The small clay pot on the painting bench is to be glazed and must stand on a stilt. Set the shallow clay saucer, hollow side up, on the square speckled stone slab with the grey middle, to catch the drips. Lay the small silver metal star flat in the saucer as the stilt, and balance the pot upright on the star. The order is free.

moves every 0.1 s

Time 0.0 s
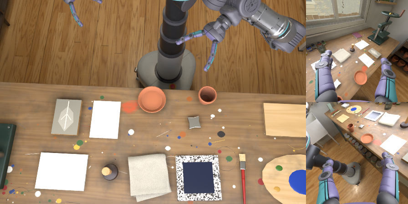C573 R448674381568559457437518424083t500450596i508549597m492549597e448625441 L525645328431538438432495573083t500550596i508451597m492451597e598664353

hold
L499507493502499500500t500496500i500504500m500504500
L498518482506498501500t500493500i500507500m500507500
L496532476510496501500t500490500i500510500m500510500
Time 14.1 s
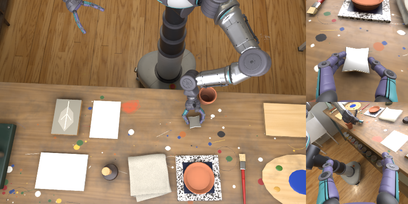C573 R448684381568559457437518424083t500450596i508549597m492549597e448635441 L539737305514568428401507488040t500525596i508476596m492473597e578677337

L501468487500502500500i500516497
L501472475500503500500t500485497i500511499m500515498
L501483462500504500500i500511498
L502493454500505500500
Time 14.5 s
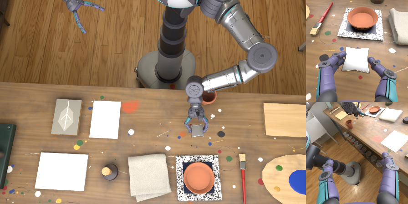C573 R448684381568559457437518424083t500450596i508549597m492549597e448635441 L539728292511568428401507492040t500526596i508476597m492473597e583675340

L502499451499506500500
L502502450499506500500t500482496i500513498m500517497
L502503450500506500500t500480495i500514497m500519496
Re500500501 L502503451500506500500t500478493i500516496m500520495e476502489
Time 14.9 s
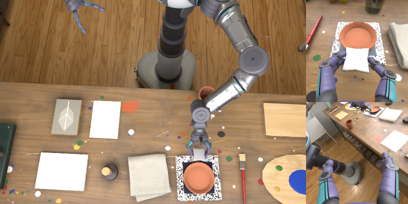C573 R448684381568559457437518424083t500450596i508549597m492549597e448635441 L540728271504568427400507501039t500525596i508476597m492473597e576674336

L503502452500506500500
L503502459500505500500
L502500468t500479494
L501500480499502500500t500482495i500513497m500518496
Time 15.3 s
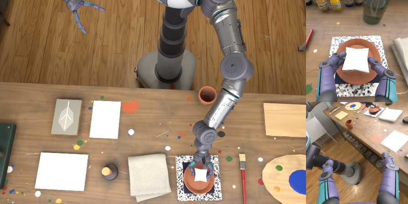C573 R448684381568559457437518424083t500450596i508549597m492549597e448635441 L540729255500568427401507507039t500525596i508476597m492473597e563676332

L501499491t500485497i500511498m500515497
hold
hold
hold
L500507500
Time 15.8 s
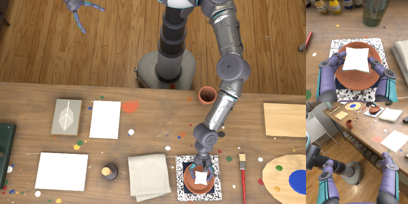C573 R448684381568559457437518424083t500450596i508549597m492549597e448635441 L540729254499568427401507508040t500526596i508476597m492473597e561677332

L499514500
L499515501
L500512501
L500509500
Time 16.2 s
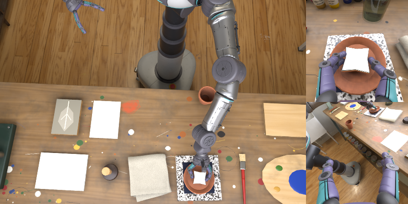C573 R448684381568559457437518424083t500450596i508549597m492549597e448635441 L540735254499568427401508508040t500526596i508476597m492473597e558681332

L500506500
L500503500
hold
hold
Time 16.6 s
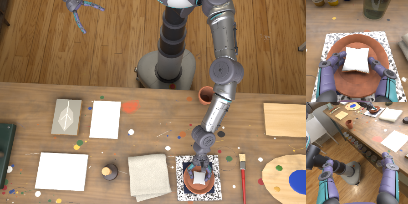C573 R448684381568559457437518424083t500450596i508549597m492549597e448635441 L540737254499568426401508508040t500526596i508476597m492473597e557682332

L500501500t500488498i500508499m500511498
Lt500496500i500503500m500504500
Lt500501500i500499500m500499500
R500500500
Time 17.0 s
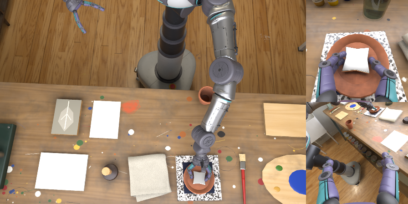C573 R448684381568559457437518424083t500450596i508549597m492549597e448635441 L540737254499568426401508508042t500527596i508476597m492472597e557682332

Lt500501500i500498500m500499500
hold
L500497500t500503500i500496500m500497500
L500493500t500506500i500489500m500494500
L500486501t500509500i500487500m500491500
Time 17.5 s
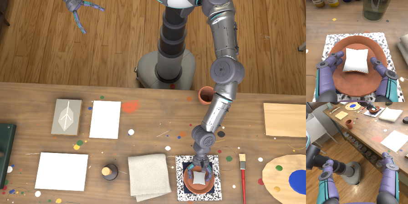C573 R448684381568559457437518424083t500450596i508549597m492549597e448635441 L540735254499568427401508508052t500532596i508469597m492467597e557681332

L501479502t500511500i500488500m500489500
L504473511500503501500t500511500i500489500m500489500
L507471523501507501500t500511500i500489500m500489500
L511479538501512501500t500508500
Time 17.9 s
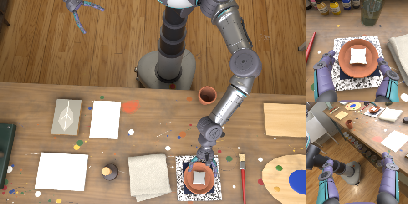C573 R448684381568559457437518424083t500450596i508549597m492549597e448635441 L542724261493568427401507515080t500545596i508455597m492453597e570674334

L513489549501516501500m500498500
L513494554500517502500
L513496555500518502500
L514497556501518501500m500500499e542515546
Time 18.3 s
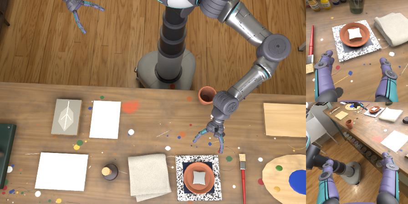C573 R448684381568559457437518424083t500450596i508549597m492549597e448635441 L548722283474568432408504539083t500548596i508452597m492453597e594679349

L514497555501518501500e535509548
L514496555501518501500
L514496555501518502500
L514497555501518502500
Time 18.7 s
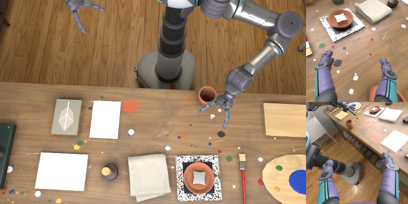C573 R448684381568559457437518424083t500450596i508549597m492549597e448635441 L554720307456568441421502562083t500548596i508452597m492453597e607681371

L514497554501517501500
L514497553501517501500e509477548
Re499499500 L513497550501517501500e503481546
L509497538500513502500e499472529
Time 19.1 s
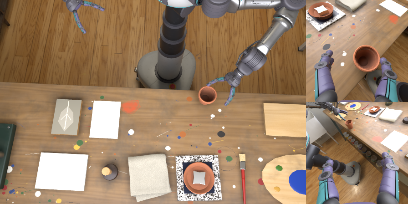C573 R448684381568559457437518424083t500450596i508549597m492549597e447634441 L559719329442568454438500579083t500548596i508452597m492453596e611672391

L504497526500509502500e495460507
L503498517500506501500e492456494
L504500509500503499500e494471493
Le497490496
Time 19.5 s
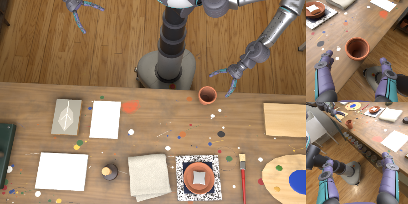C573 R448684381568559457437518424083t500450596i508549597m492549597e447635441 L561718335439568458444500583083t500548596i508452597m492453596e609657392

hold
hold
L495510497
L491520494
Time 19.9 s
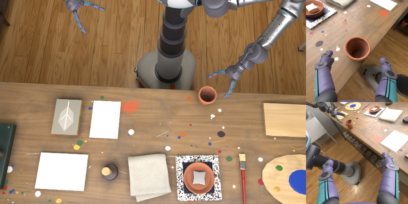C573 R448684381568559457437518424083t500450596i508549597m492549597e448635441 L559721334439568458444500583083t500548596i508452597m492453596e609657390

L489524493
L488521493
L489516493
L491512494
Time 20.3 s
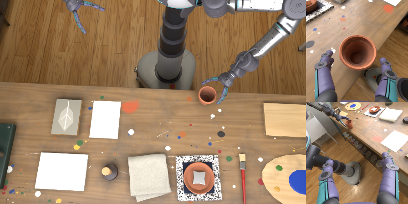C573 R448684381568559457437518424083t500450596i508549597m492549597e448635441 L555730331439568459444500583083t500548596i508452597m492453596e609662379

L491510494
L492509495
L495505497
hold
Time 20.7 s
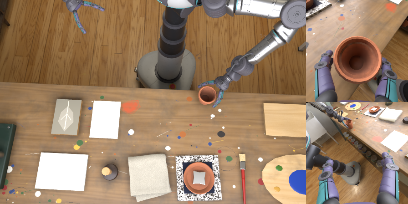C573 R448684381568559457437518424083t500450596i508549597m492549597e447635441 L552733329439568459444500583083t500548596i508452597m492453596e608664372

hold
Lt500499500i500501500m500503500
Lt500495500i500505500m500506500
Lt500492500i500508500m500509500
Lt500490500i500510500m500510500
Lt500490500i500511500m500511500
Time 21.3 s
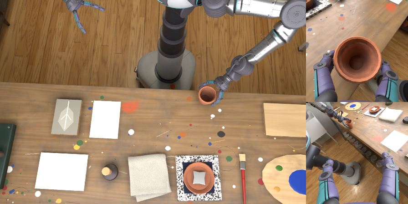C573 R448684381568559457437518424083t500450596i508549597m492549597e447635441 L552732329439568458444500583068t500540596i508460597m492462597e608663372

Lt500492499i500511499m500511500
Lt500494499i500510499m500505500
Lt500502500i500499500m500501500
Lt500495501i500504500m500506500
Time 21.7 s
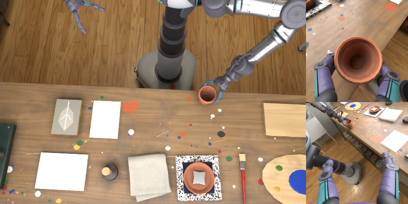C573 R448684381568559457437518424083t500450596i508549597m492549597e447635441 L552733329439568458444500583058t500537596i508467596m492469597e608663372

Lt500485501i500511500m500512499
Lt500478499i500517499m500516498
Lm500516498
Lt500478497i500521498m500520497
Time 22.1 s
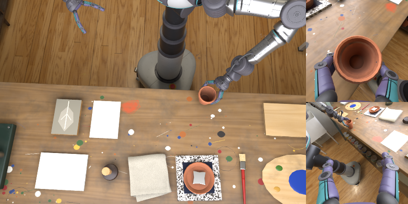C573 R448684381568559457437518424083t500450596i508549597m492549597e447635441 L552732329439568459444500583054t500534596i508467597m492470596e608663372

hold
Le498498497
Li500521497e498495496
Le497496495
